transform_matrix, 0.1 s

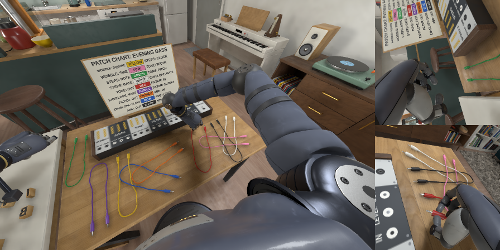R 516 -230 48, 13 -10 -99, -63 -78 0, 0, tips 18 35 106, 19 56 107, 6 45 62, -10 43 56, -22 42 51. L 559 404 176, 66 38 -64, -50 87 0, 10, tips 18 -29 106, 18 -65 107, 6 -43 74, -10 -40 66, -22 -39 60. Base. Camera 120 -29 603, 58 -24 -78, -38 -93 0
right matrix: 0.765 -0.631 0.130 0.516 -0.623 -0.776 -0.100 -0.230 0.164 -0.004 -0.987 0.048; gripper: 0.000; thumb: 0.018 0.035 0.106; index: 0.019 0.056 0.107; middle: 0.006 0.045 0.062; ring: -0.010 0.043 0.056; little: -0.022 0.042 0.051
left matrix: -0.555 -0.501 0.664 0.559 -0.324 0.865 0.382 0.404 -0.766 -0.003 -0.643 0.176; gripper: 0.010; thumb: 0.018 -0.029 0.106; index: 0.018 -0.065 0.107; middle: 0.006 -0.043 0.074; ring: -0.010 -0.040 0.066; little: -0.022 -0.039 0.060
base: 0.000 0.000 0.000

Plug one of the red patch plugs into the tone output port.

right matrix: 0.634 -0.773 0.017 0.517 -0.773 -0.634 -0.009 -0.210 0.018 -0.008 -1.000 0.055; thumb: 0.020 0.047 0.099; index: 0.021 0.045 0.101; little: -0.021 0.041 0.051
left matrix: -0.555 -0.501 0.664 0.559 -0.324 0.866 0.382 0.404 -0.766 -0.004 -0.643 0.176; gripper: 0.011; middle: 0.006 -0.043 0.075; ring: -0.010 -0.040 0.067; little: -0.021 -0.040 0.060
